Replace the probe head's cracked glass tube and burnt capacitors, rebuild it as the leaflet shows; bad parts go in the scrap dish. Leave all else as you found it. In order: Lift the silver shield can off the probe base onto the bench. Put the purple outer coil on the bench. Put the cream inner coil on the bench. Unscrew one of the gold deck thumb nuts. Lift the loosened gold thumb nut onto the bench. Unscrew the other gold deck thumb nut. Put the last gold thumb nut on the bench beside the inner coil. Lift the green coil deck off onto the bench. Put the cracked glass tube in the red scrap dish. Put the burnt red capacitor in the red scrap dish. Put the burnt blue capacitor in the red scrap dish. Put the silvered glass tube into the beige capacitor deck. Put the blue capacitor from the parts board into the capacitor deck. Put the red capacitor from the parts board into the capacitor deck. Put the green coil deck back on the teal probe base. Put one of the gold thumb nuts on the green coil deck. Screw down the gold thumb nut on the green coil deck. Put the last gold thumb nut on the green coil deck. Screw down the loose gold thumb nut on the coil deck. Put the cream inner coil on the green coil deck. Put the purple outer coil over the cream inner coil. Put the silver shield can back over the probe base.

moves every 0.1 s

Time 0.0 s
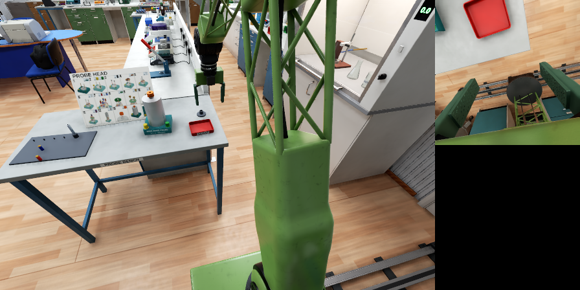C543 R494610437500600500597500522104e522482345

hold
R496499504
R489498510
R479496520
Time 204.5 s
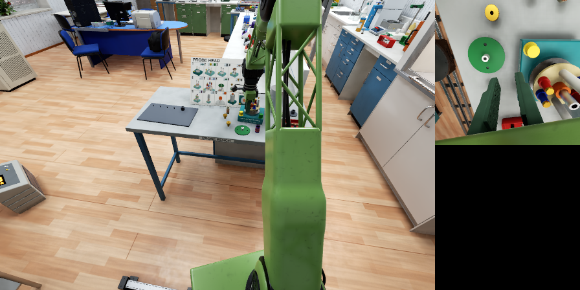C543 R544650472500600500501500600025e544508387

R489536475500515500500
R490532477500514500500
R492525483500511500500
R495517488500507500500
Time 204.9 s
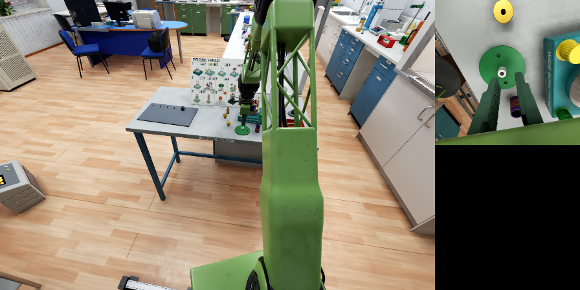C543 R540662464500600500519500598025e541510389

R497510492500504500500
R499506496500503501500
hold
hold
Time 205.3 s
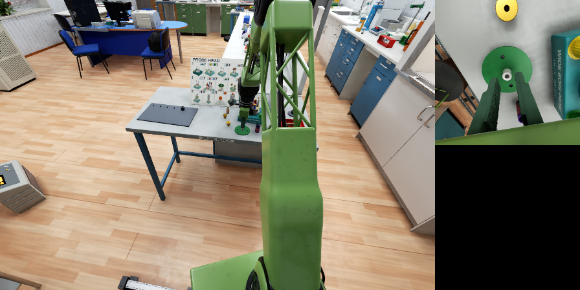C543 R539665462499600500524500597025e541511390

hold
R500500500
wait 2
R499505500
R499511500
R500514500
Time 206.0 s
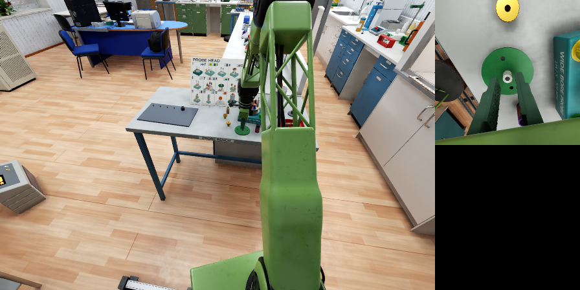C543 R539667462499600500524500597025e541512391

R500513500
R500510500
R500506500
R500502500
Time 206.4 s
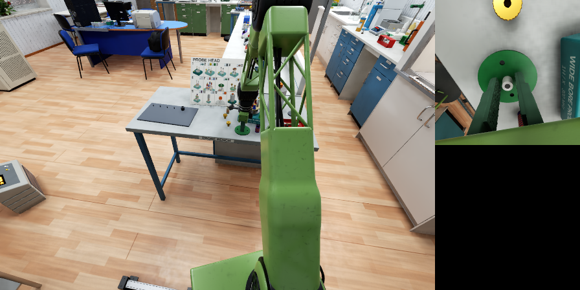C543 R539671462499600500524500597025e541514394

hold
R500500500500500499484
hold
hold
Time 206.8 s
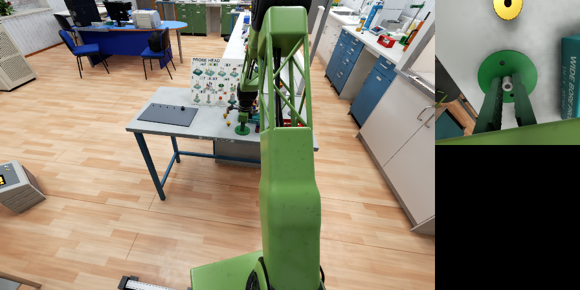C543 R539672462500600500524500597014e541514394

hold
hold
hold
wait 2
R500490500
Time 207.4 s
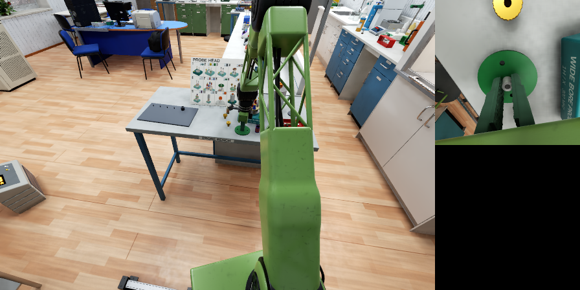C543 R539671461500600500524500597014e541514394

R500479500
R500464500
R500455500
R500448499
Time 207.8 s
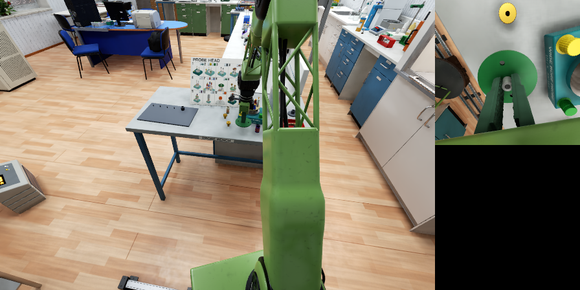C543 R539654462500600500524500597014e541507385

R500447500
R500449501
R501450502
R505457509
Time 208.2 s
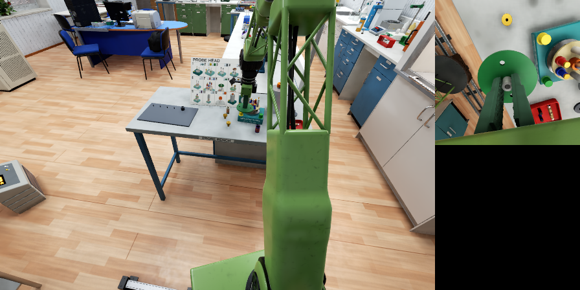C543 R539631463500600500524500597014e541497373

R510466519
R516482533
R521494542500501500500
R524500547
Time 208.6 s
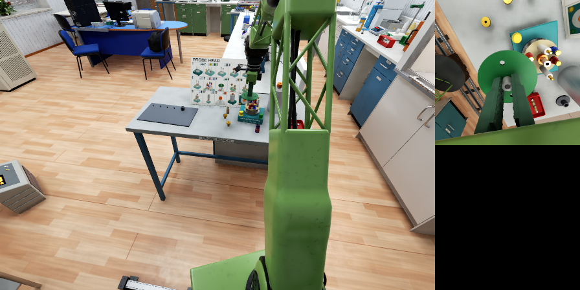C543 R547624477500600499524501597014e545500377

R523500545500501500500
R519504538
R515511530501501500500
R509514518
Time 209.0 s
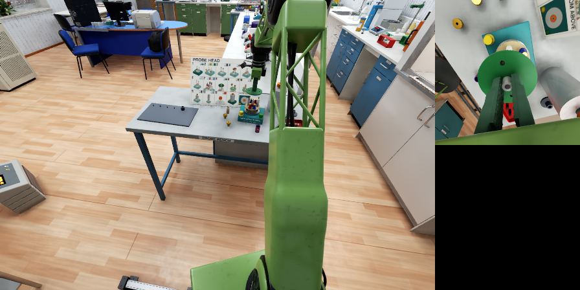C543 R555627493500600500526500597014e549510389

R505517509
R501513503
R500509501
hold
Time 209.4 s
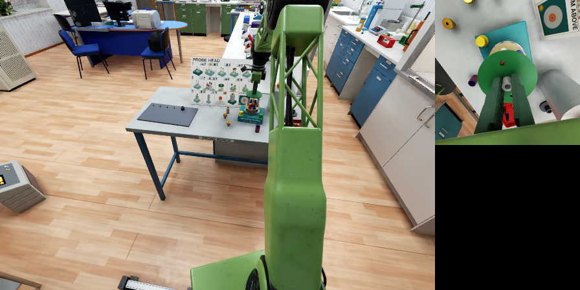C543 R555632494500600500526500597014e550514393

R500501499
hold
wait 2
R500500500
R500502500
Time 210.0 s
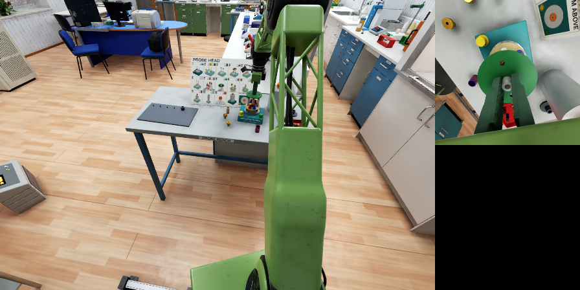C543 R555632494500600500526500597014e550514393

R500504501
R500505501
R500504500
R500504499
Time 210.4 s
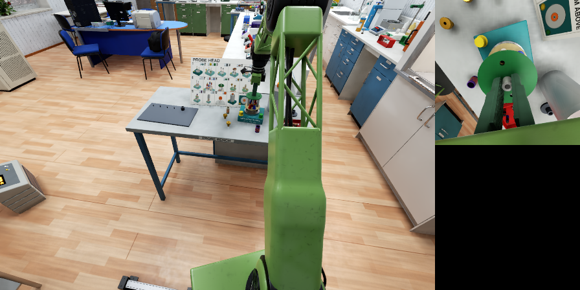C543 R555635494500600500526500597014e550514394

R500504500
R500505501
R500505500
R500504500
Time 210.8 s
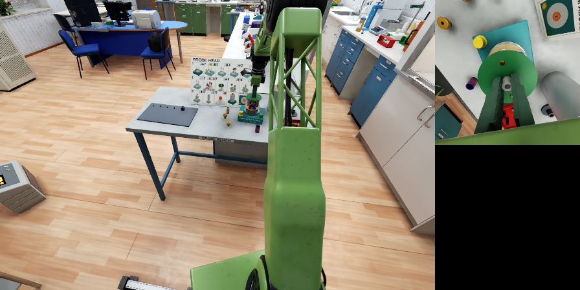C543 R555637494500600500526500597014e550515394

R500504500
R500504500
R500503500
hold
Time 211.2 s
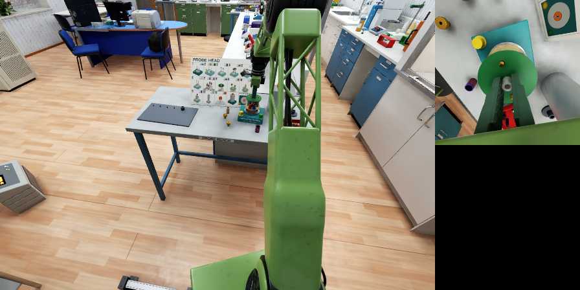C543 R555638494500600500526500597014e550516395

hold
R500500500500500500511
hold
hold
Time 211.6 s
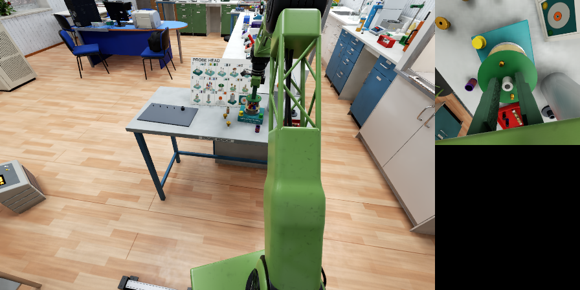C543 R555638494500600500526500597025e550516395

hold
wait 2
R500491500
R499482499
R497474497500498500500
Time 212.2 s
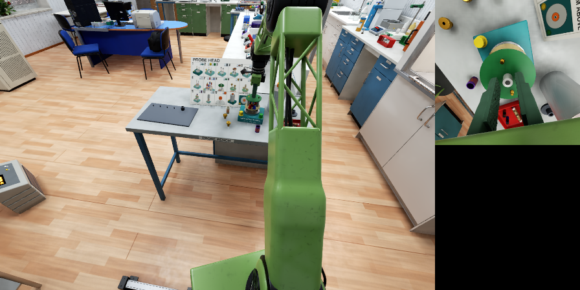C543 R555634494500600500526500597025e550514393

R492475496500496500500
R483490490500492500500
R474508484500487500508
R469519481500484500500
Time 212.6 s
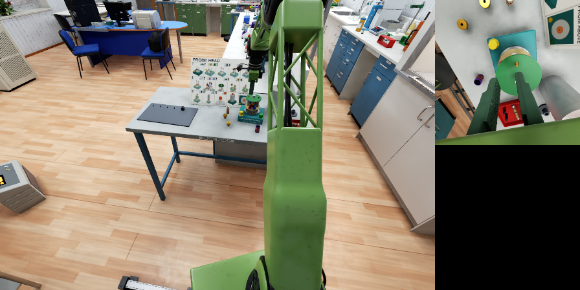C543 R548630490500600500513500599029e546510389

R467525481500483500500
R469530482499483500500
R471533482499483500500
R473534483500483500500
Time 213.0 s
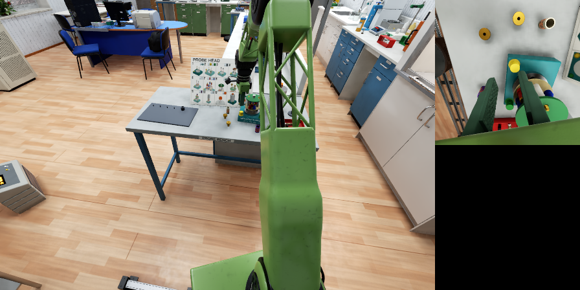C543 R536641483500600500490500600033e539510389

R473534484500483500500
R474533485500483500500
R477530486500485500500
R483523489500489501500
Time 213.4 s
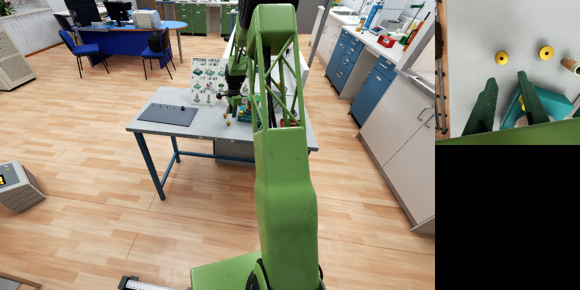C543 R523657475501600500463500593033e531513392

R488516493500492501500
R493509495500495500500
R495505497
R498503499500499500500
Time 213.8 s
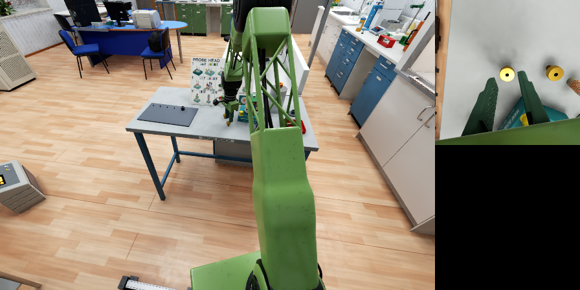C543 R519662472500600500455500589033e529515393

hold
hold
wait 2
R500504500
R500509500
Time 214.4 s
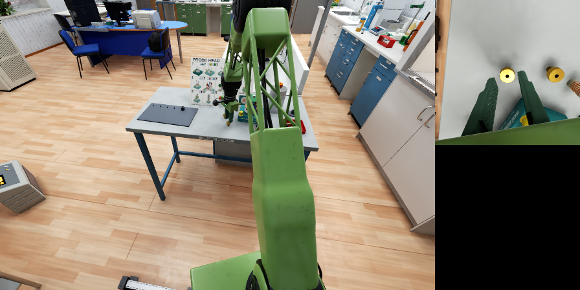C543 R519663472500600500455500589033e529515394

R500512500
R500511500
R500508500
R500505500
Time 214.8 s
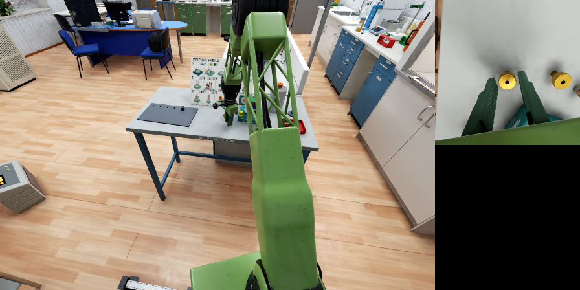C543 R519668472500600500455500589033e529518396

hold
hold
R500500500500500500484
hold
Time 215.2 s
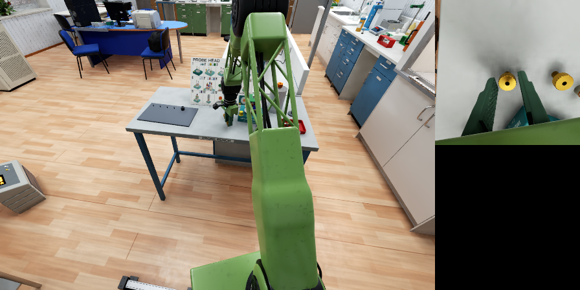C543 R519668472500600500455500589032e528518396

hold
hold
hold
hold
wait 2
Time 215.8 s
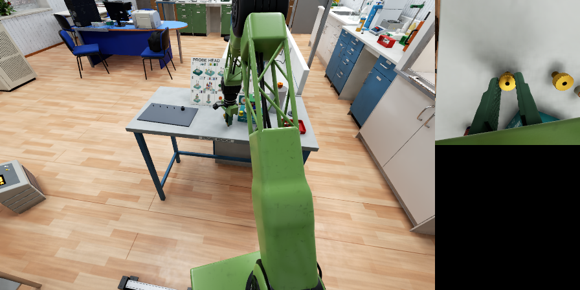C543 R519668472500600500455500589023e528518396

R500491500
R500479500
R500465499
R501456500
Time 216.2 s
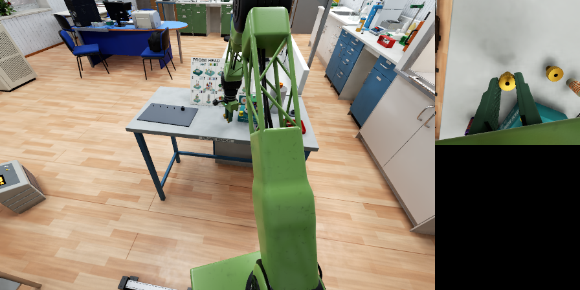C543 R519660472500600500455500589023e529514392

R505451504500496500500
R510452509500491500500
R516460513499487500500
R519466515500484500500
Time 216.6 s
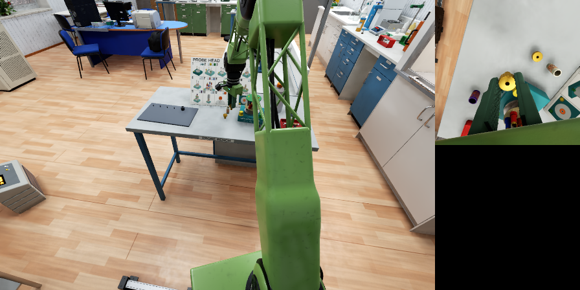C543 R523639476500600500444500583023e533506384

R521472517500483500500
R522473518500482500500
R524476520500482500500
R524479520500483500500
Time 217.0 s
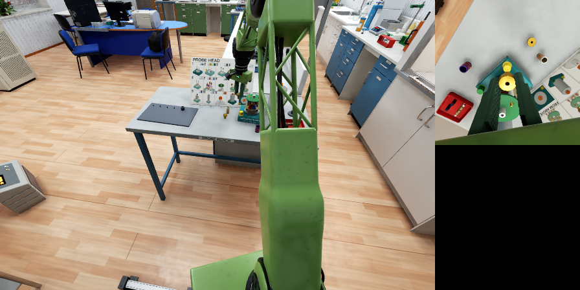C543 R533627484500600500424500565023e538505384

R526482522500483500500
R527485523500483500500
R525491520501485500500
R521498516501488500500
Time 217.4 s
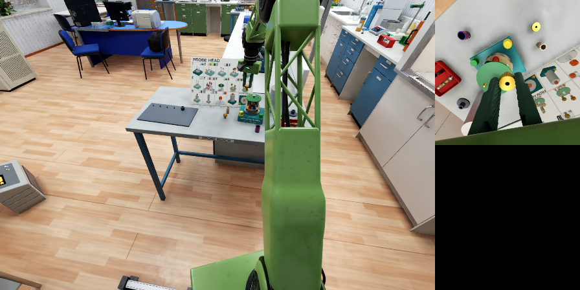C543 R543621492500600499411500546023e544509388

R513508511500492500500
R507515506500496500500
R502512502
R501507500
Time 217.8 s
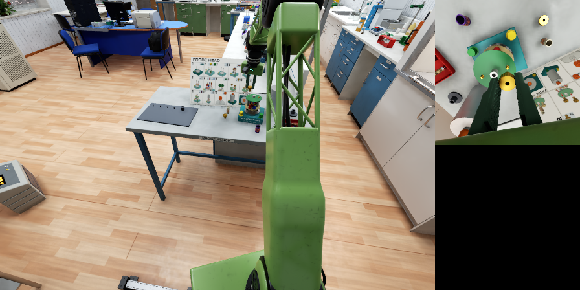C543 R549625496500600500407500536023e546512392

R500504500
hold
hold
hold
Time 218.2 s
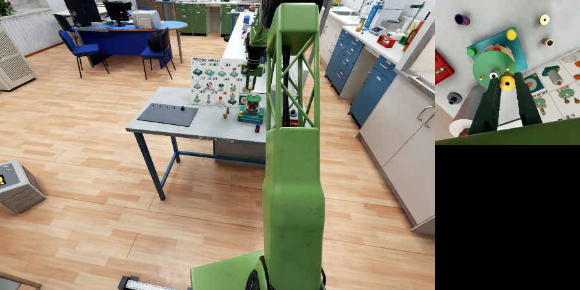C543 R549626496500600500407500536023e547513392

hold
R500501500
R500503501
R500505501
R500506500
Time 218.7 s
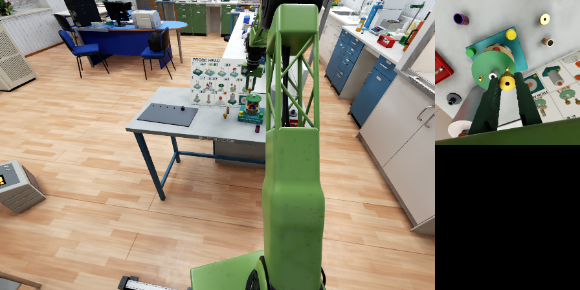C543 R549627496500600500407500536023e547513392

R500505499
R500505500
R500505500
R500506500
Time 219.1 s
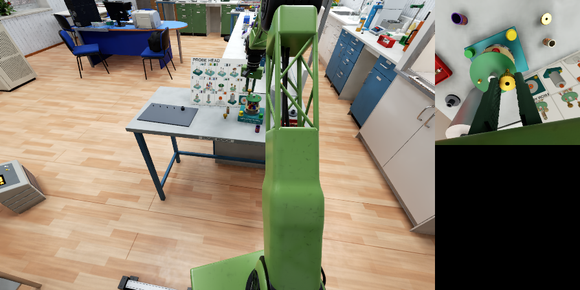C543 R549630496500600500407500536023e547514393

R500505500
R500505500
R500504500
R500504500
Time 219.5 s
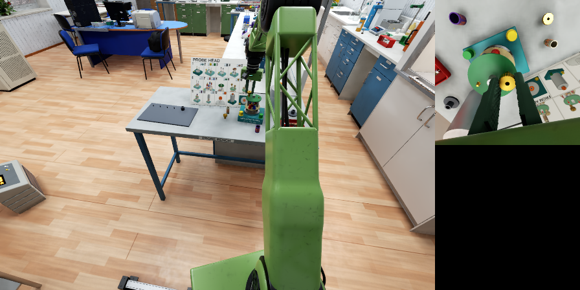C543 R549632496500600500407500536023e547515394

R500503500
hold
R500500500
hold
hold
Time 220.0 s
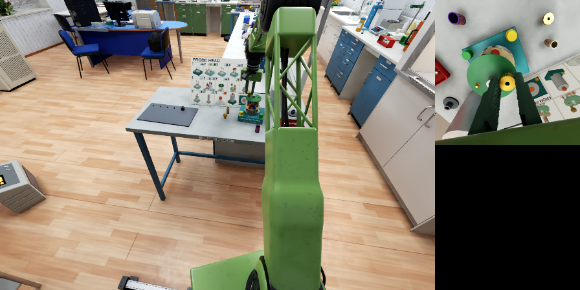C543 R548633496500600500407500536023e547515394

hold
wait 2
R501500500500517500500
R501500500500533500500
R501500500500539499500
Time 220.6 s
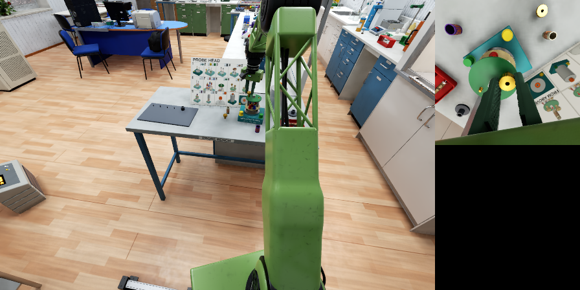C543 R549633496500600500415500552023e547515394

R500500500500540499500
R500500500500539500500
R501500500500539500500
R501500500500539500500
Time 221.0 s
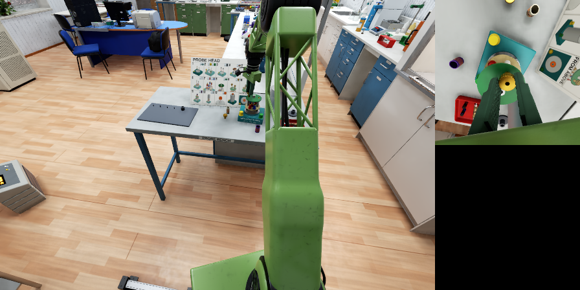C543 R549633496500600500466500594023e547515394

R500500501500539500500
R500500501500539500500
R500500501500539500500
R501500501500539500500
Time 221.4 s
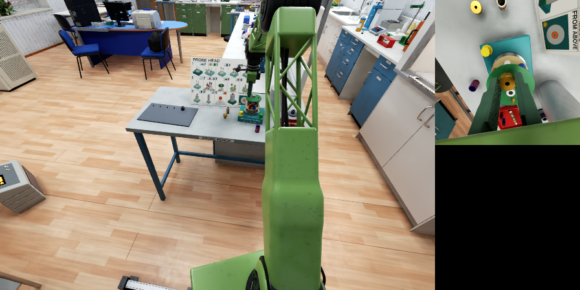C543 R549633496500600500525500597023e546515394

R500500501500539500500
R500500501500539500500
R500499501500539500500
R501499501500540500500
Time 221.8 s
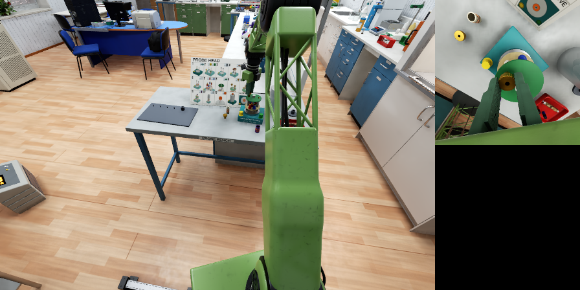C543 R549633496500600500576500565023e546515394

R501499501500540500500
R500499501500539500500
R500499501500539500500
R501499501500539500500
